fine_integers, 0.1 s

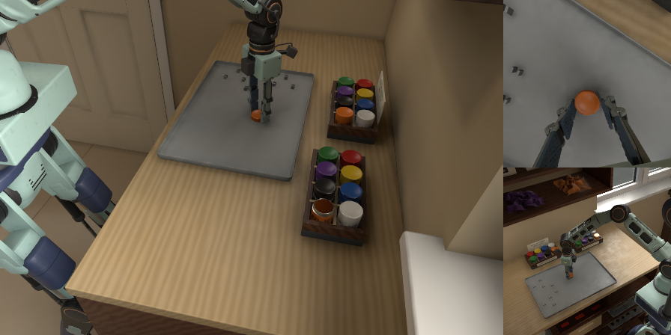R 546 284 28, 1 0 -100, 63 -78 1, 45. Base. Camera 613 -589 637, -7 72 -69, 99 12 3
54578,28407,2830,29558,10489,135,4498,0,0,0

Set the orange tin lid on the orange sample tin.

56057,25208,4752,29575,10501,145,3560,6,-4,-3
